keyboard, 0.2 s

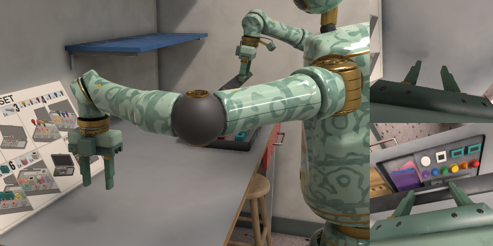R 222 249 1524, -15 99 5, -32 0 -95, 80. L -200 373 838, 0 100 -1, 95 -1 -32, 47. Base. Camera 469, 0 27 96, 100 1 0

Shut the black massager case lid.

R> d1 f1 x10
